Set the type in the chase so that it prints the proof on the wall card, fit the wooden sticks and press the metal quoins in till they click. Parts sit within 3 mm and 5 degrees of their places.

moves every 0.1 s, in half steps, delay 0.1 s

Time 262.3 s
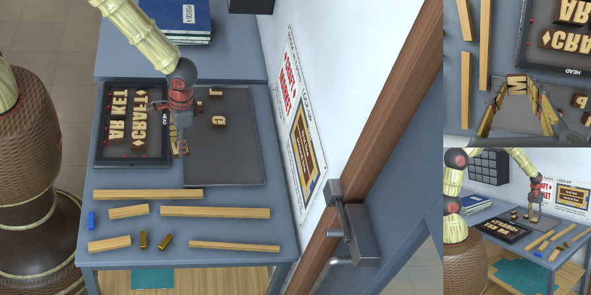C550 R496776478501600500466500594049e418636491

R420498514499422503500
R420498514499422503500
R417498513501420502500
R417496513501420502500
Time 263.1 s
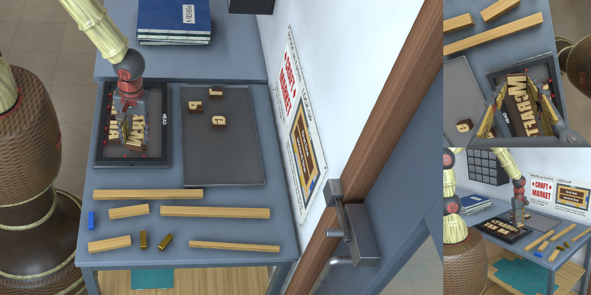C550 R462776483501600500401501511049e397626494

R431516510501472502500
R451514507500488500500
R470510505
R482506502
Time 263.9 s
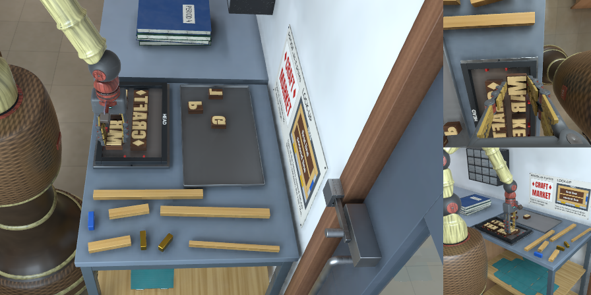C550 R448780485500600500400500492049e389624496

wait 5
R499496498
hold
hold
R497498499
hold
R497500499
R497510499
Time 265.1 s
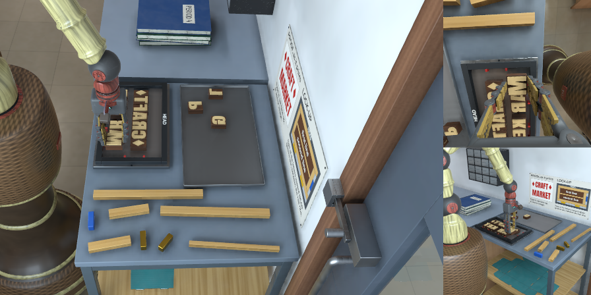C550 R448780485501600500400501492049e389624495

R499522496
R499530498
R499532498
R498526501
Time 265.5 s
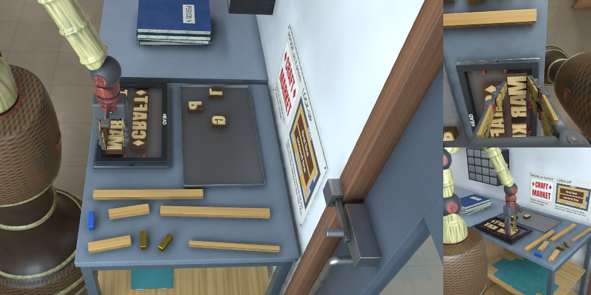C550 R448786485500600500400500492049e393626495

R494518502
R497506503
hold
hold
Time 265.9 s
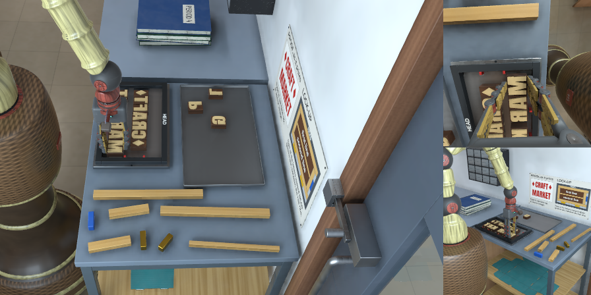C550 R448789485501600500400501492049e396628494

hold
R497500499500500500510
R497500499500500500508
hold
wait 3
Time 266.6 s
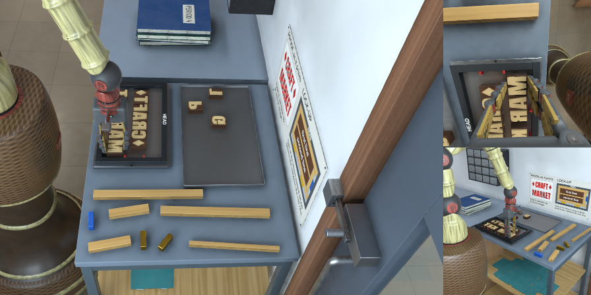C550 R448789485500600500400500492052e397628494

hold
hold
R497486499
R497466499
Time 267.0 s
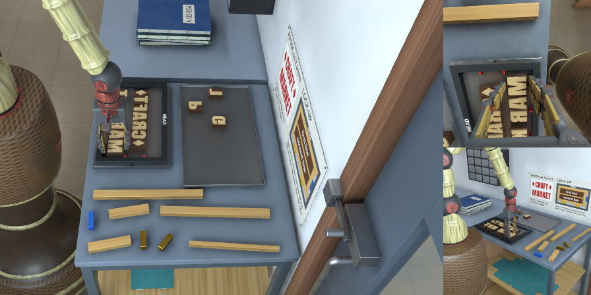C550 R448789485500600500400500492057e397628494

R512448491500508500500
R532440478500524500500
R562450459500542500500
R589474440500560500500
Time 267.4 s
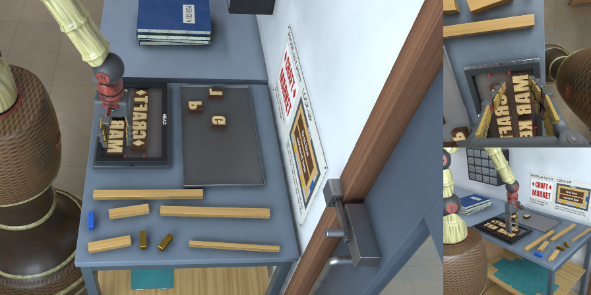C550 R454778481501600500400501508057e392625494

R604494428501570502500
R607500425500574500500
R605496426497574499500
R601494427497574499500
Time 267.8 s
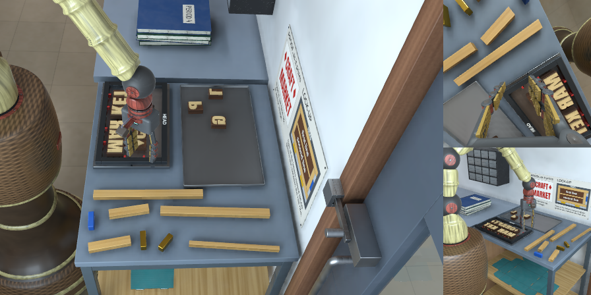C550 R474778468499600501414499550057e404629488

R604494428499576498500
R604496428499576498500
R605498430497574499500
R605498430497572499500
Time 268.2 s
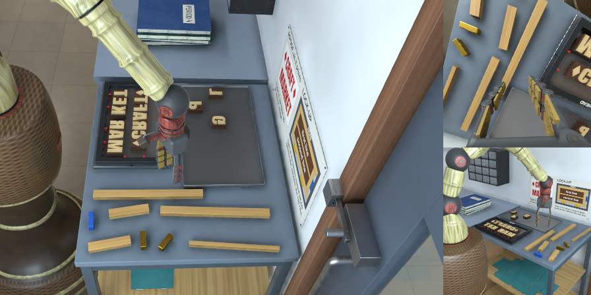C550 R496778453499600501452499588057e418638480

R598500435497564497500
R585506442499550496500
R568512454499532496500
R553516464499516496500
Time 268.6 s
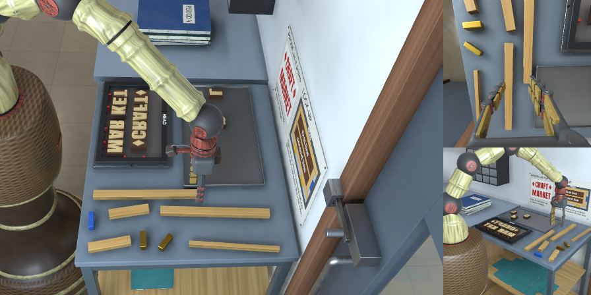C550 R515779440499600501492499600057e431650472

R536516476
R521510488
R511504496
R506498498
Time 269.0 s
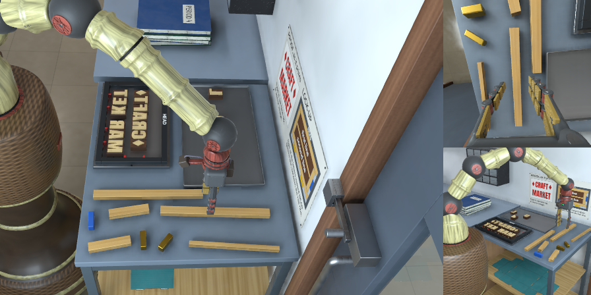C550 R523783435500600500496500600057e437658469

R502498499
R498498501500500500500
hold
hold
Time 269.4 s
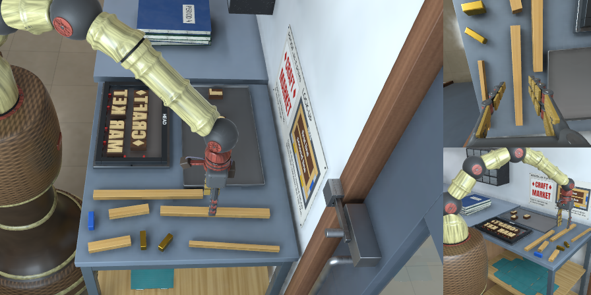C550 R523783435500600500496500600057e438660468

hold
hold
R499496503
hold
R499494504
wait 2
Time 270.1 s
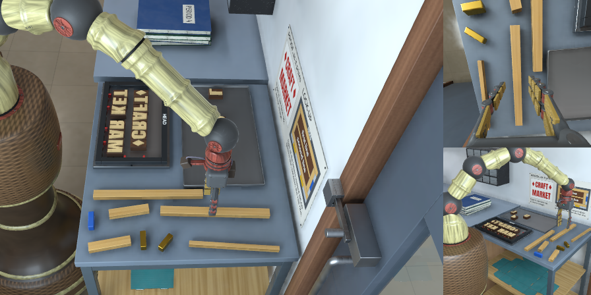C550 R524783435500600500496500600057e438660468

hold
R507508502500500500478
R516522503
R516534503
R511534502
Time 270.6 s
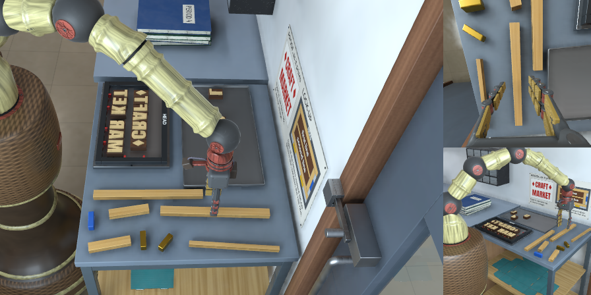C550 R525785435500600500496500600057e440662468

R504530501
R499522503
R496512501
hold
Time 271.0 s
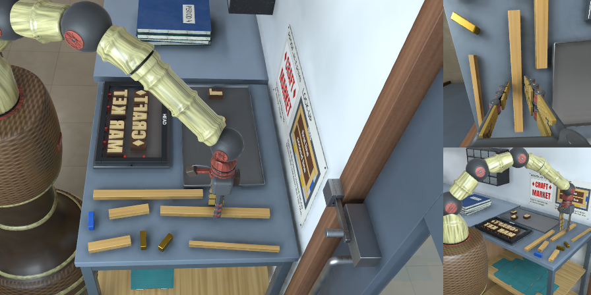C550 R527792435499600500496500600035e442667467

hold
hold
R497496503499500498480
hold
hold
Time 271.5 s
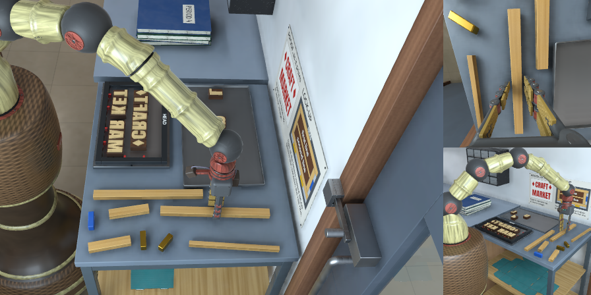C550 R527793435500600500496500600035e442667467

R498494501
hold
hold
hold
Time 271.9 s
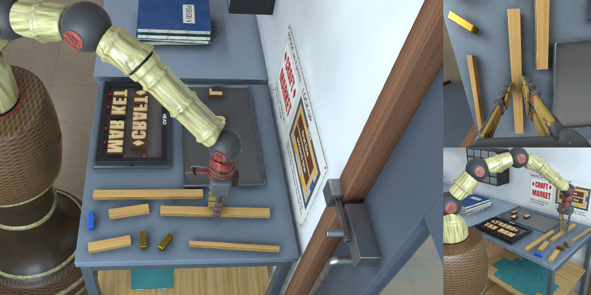C550 R527793435500600500496500600024e442667467

hold
R499484503
R499464503
R496440506498502501500
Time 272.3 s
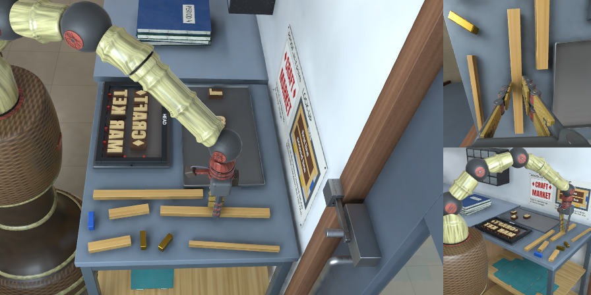C550 R527793435500600500496500600024e442667467

R491422510500506500500
R478426533500520500500
R457448569501538502500
R440474598501554502500
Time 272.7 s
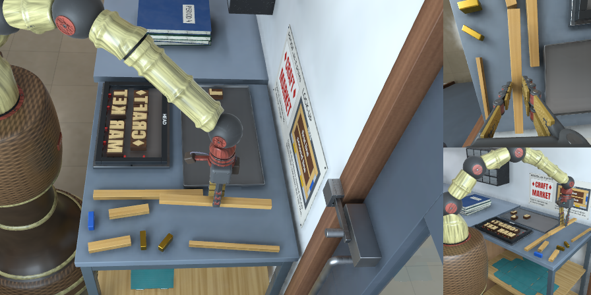C550 R524778439501600500506500600024e435654473

R436488610501562502500
R434496613501564502500
R432498612503564501500
R432498612503564501500
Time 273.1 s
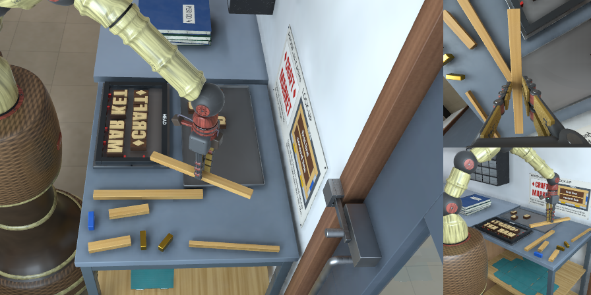C550 R513777459500600499543501590024e429646482

R432496612503564501500
R432496612501564502500
R432496612500564500500
R432498612502564499500
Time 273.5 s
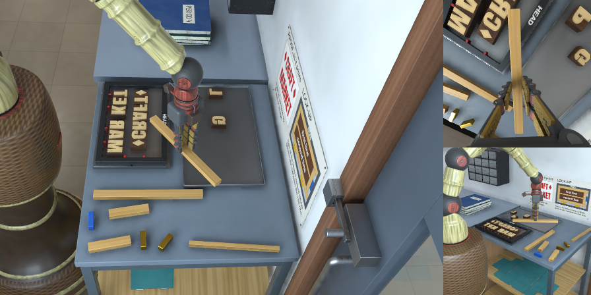C550 R499777482500600499578500562024e420637493

R433498609503564501500
R439500601503556501500
R444506592503544501500
R453514576503530501500
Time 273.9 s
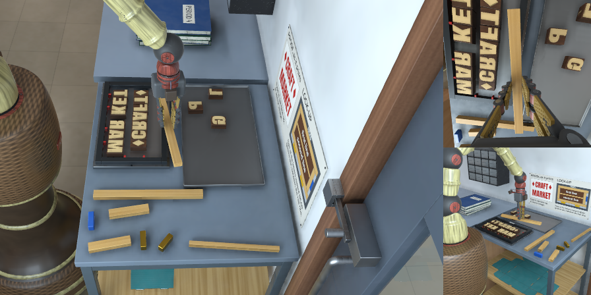C550 R486777504500600499597500522024e411632503

R463516558503516501500
R476514539
R485510523
R491506512
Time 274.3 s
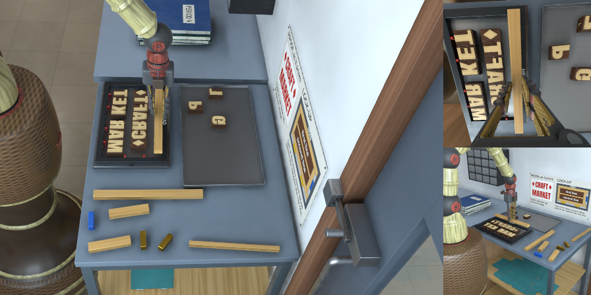C550 R478780518500600499600500508024e409632509

R493500505
R496498501
hold
hold
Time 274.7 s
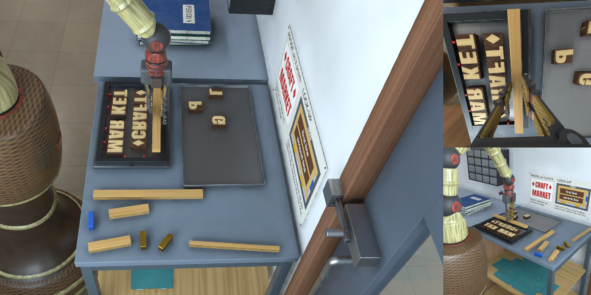C550 R477781519500600500600500508024e409632509

hold
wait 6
R496498495
hold
R498496494
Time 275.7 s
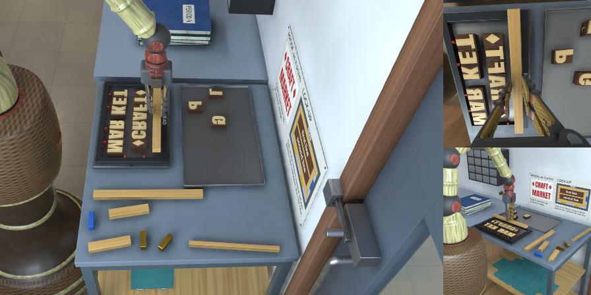C550 R477782519500600500600501509024e409632509

hold
hold
R497510499502502499500
R498522501504502499500
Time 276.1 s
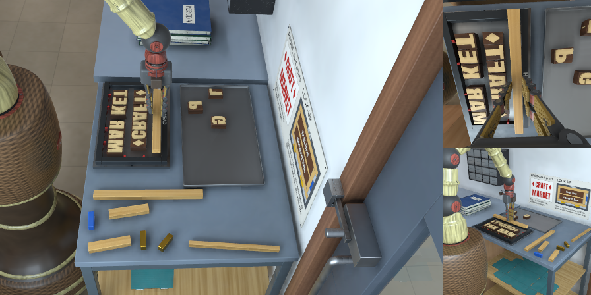C550 R477782519500600500600500508024e409632509

R499524498504500501500
R500518494
R499512492500500500500
R498508494497500499500
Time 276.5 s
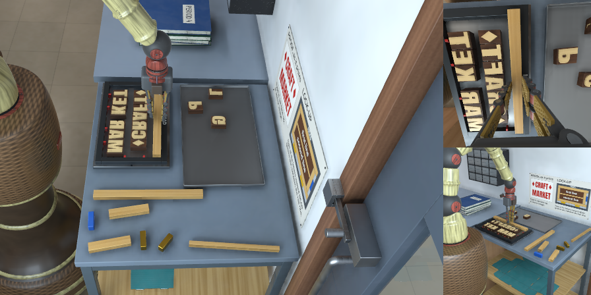C550 R477787519499600502600501508024e412634509

R497508499
R498510501497500499500
hold
hold
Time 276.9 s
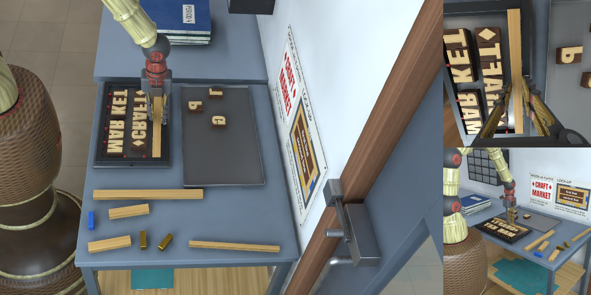C550 R477789519500600500600500508024e413636509

R499496498
hold
R497496499500500500510
R497496499500500500505
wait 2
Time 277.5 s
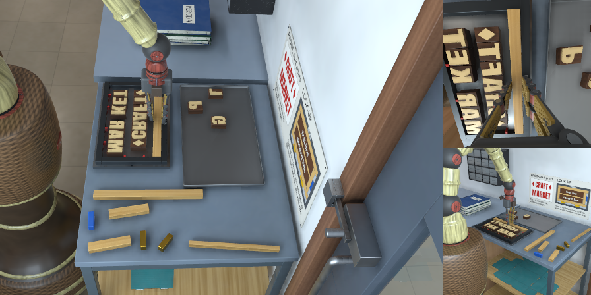C550 R477789519500600500600500508025e414636510

R499494498
R499476498
R500456494
R510440475500492500500
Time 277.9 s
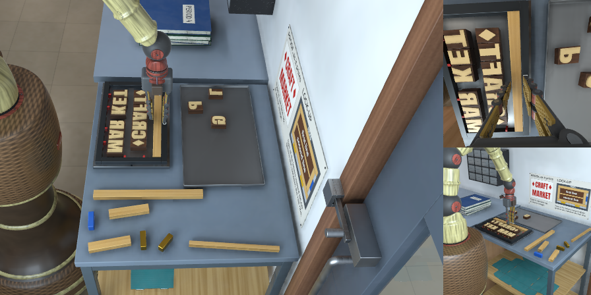C550 R478785519500600500600500508029e411634509

R523440451500480500500
R546458422500468500500
R557484399501458502500
R566500387501454502500
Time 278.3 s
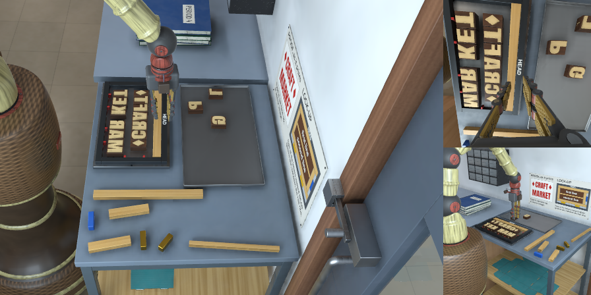C550 R484777507500600500597500524029e409631505

R565500385498454501500
R561498387497454499500
R562494388497454499500
R564496388499454498500
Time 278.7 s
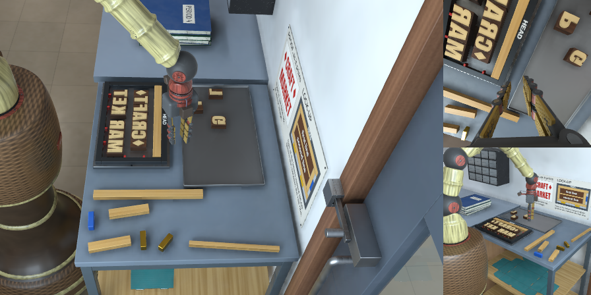C550 R498777484499600501584500554029e419637495

R566496387497452499500
R564498388497452499500
R564496390497454499500
R562498390499454498500
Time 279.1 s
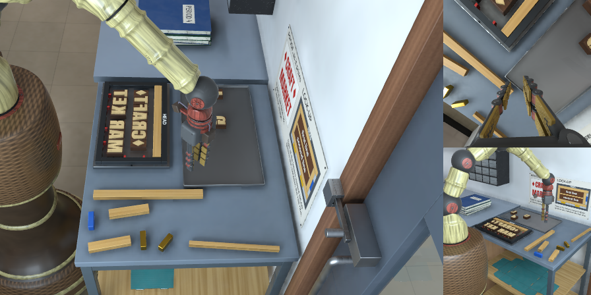C550 R512777461499600501561500579029e428645483

R564496390499454496500
R562496390497454497500
R562496390497454499500
R563498392497454499500
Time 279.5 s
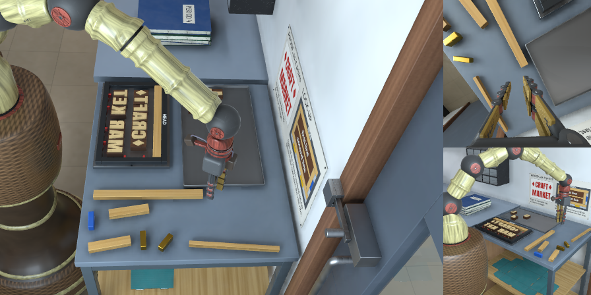C550 R527777435499600501528499596029e439660469

R564502394497458499500
R555512406497466497500
R545526420499476496500
R534532441499488498500
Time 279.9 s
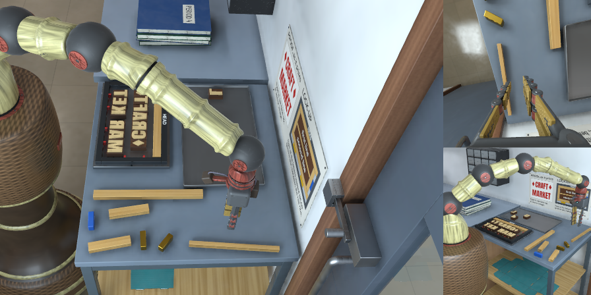C550 R538780417499600501505499600029e446674460

R526532459497496499500
R515524477
R507512489
R501502496
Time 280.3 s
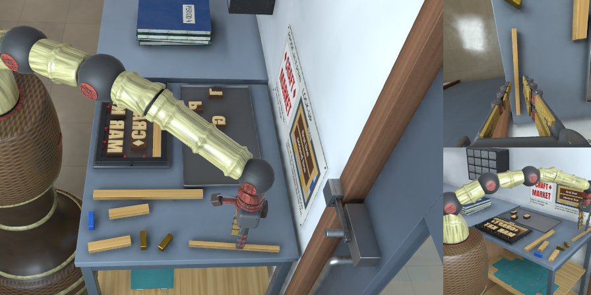C550 R543786408499600500501500600029e451691454

R497500499499500498500
hold
hold
hold
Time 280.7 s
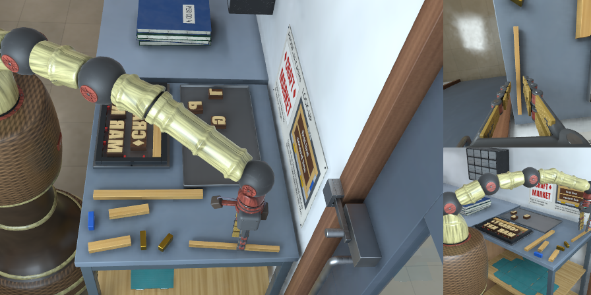C550 R544787407500600500501500600029e451692453

hold
R497496503
hold
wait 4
R493496505
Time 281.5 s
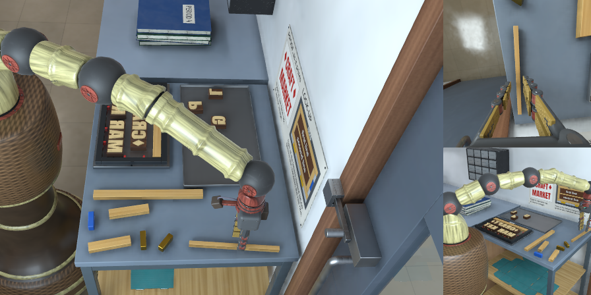C550 R544787407500600500501500600029e451692453

R492494507
hold
hold
hold
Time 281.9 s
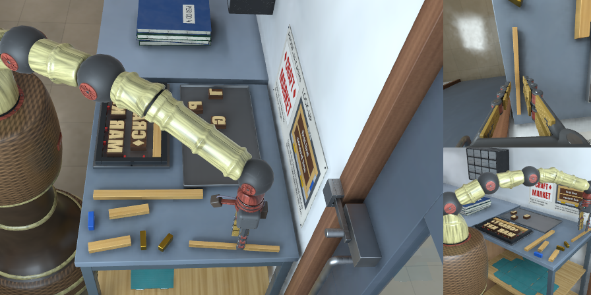C550 R543787408500600500501500600029e451691454

hold
R491510503
R484526504500498500500
R484534504
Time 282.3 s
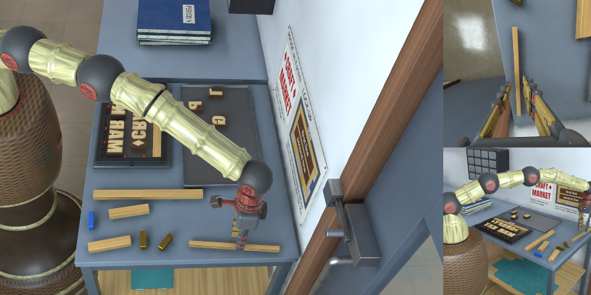C550 R543789408500600500501500600029e451691454

R492528503
R497514503
R497502503
hold
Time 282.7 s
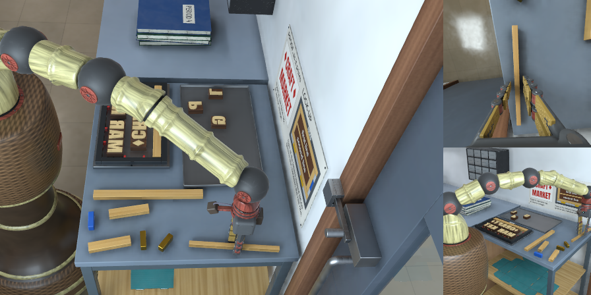C550 R542794408500600500501500600029e451693453

hold
R496496501500500500471
hold
hold
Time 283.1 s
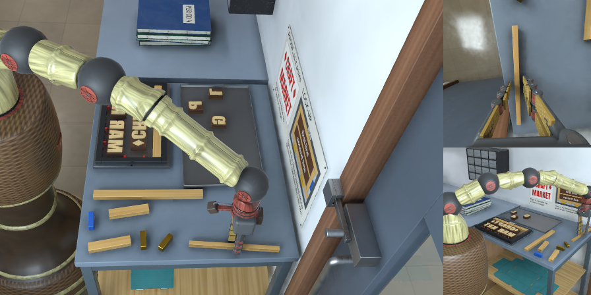C550 R542794408500600500501500600029e451693453

hold
hold
R495496504
hold
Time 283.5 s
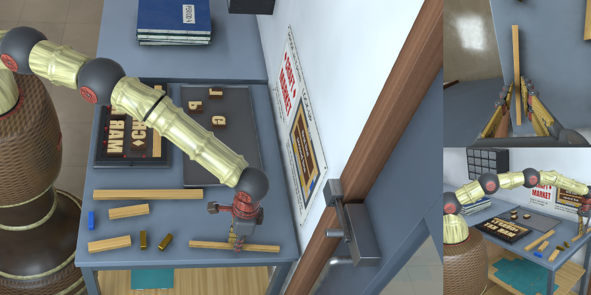C550 R542794408500600500501500600012e451693453

hold
hold
hold
R497492503
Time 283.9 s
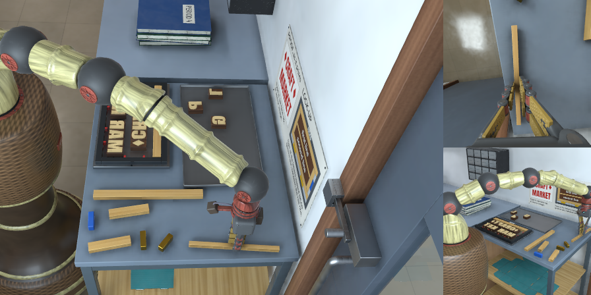C550 R542794408500600500501500600011e451693453

R497474503
R497452503
R492428507499502498500
R483418517500506500500
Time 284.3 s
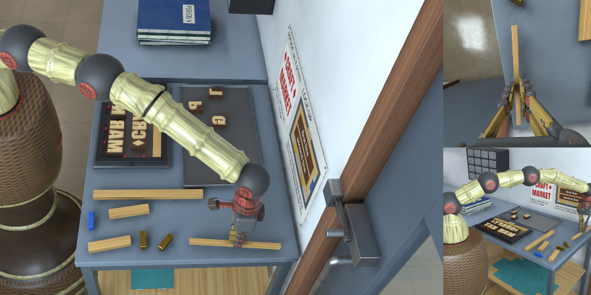C550 R542789408500600500501500600011e450690454

R466432540500516500500
R445456567500528500500
R429480587500536500500
R423486598501540502500
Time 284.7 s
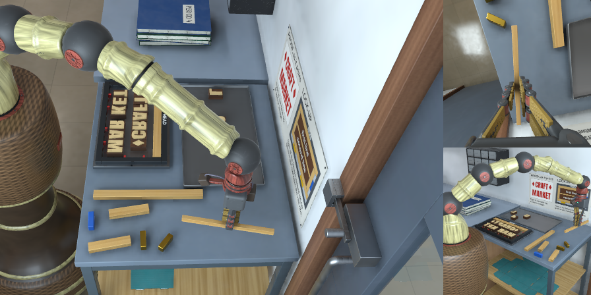C550 R534778418501600499515500599011e444672459

R417496605501542504500
R417498605503542501500
R416498603503542501500
R416496603503544501500
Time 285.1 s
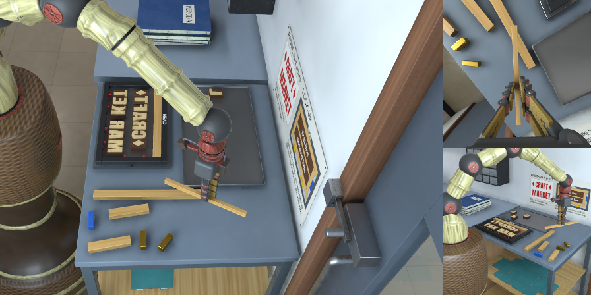C550 R515777441501600499547500588011e430650473

R416496603501544502500
R418496604501542502500
R418496604503542501500
R418496604503542501500
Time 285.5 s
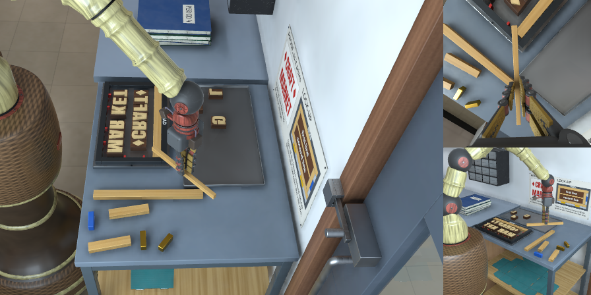C550 R500777459501600499569500573011e422641481

R416498603503544501500
R416498603503544501500
R418498602503542501500
R418496604503542501500
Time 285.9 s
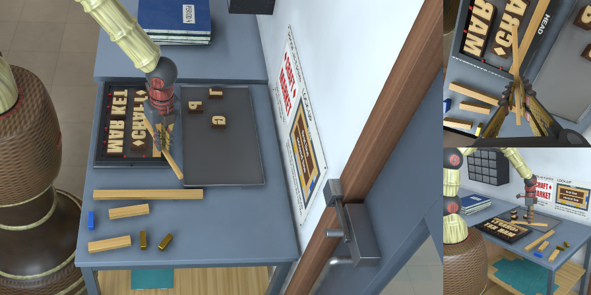C550 R483777481501600499588500548011e411633491

R418496602503542501500
R419498599503542501500
R425502593503536501500
R432508584503530501500
